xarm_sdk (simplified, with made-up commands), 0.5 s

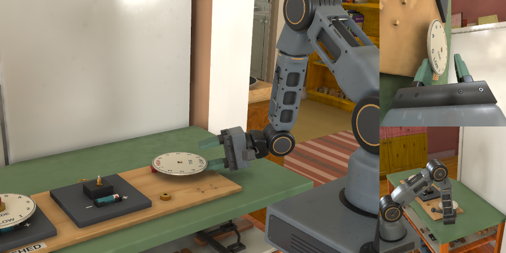R 488 95 58, 52 83 -22, 12 19 97, 47. Base. Camera -388 815 523, 75 -57 -33, -60 -80 2
arm.set_servo_cartesian([488.0, 95.1, 57.6, 103.0, -0.2, 148.0])
arm.set_gripper_position(427)
base.move(0.0, 0.0, 0.0)

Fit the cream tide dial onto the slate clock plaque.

arm.set_servo_cartesian([489.1, 97.1, 58.0, 103.0, -0.2, 147.9])
arm.set_gripper_position(301)
